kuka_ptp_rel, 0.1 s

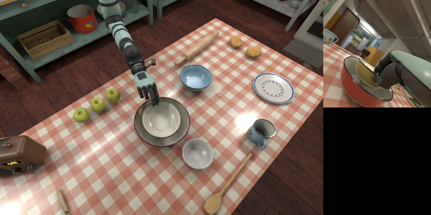R joints 18 -7 110 0 -27 0, 513 -150 102, 60 -20 -77, 74 -23 63, 0, tips 15 41 123, 21 55 125, 5 54 125, -12 43 56, -28 40 51. Torso joints 586. Base. Camera 841 -397 717, -40 35 -85, 66 75 0

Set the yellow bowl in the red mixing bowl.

PTP_REL {A1 -0.01, A2 1.33, A3 -0.18, A4 -0.03, A5 -4.85, A6 0.09}
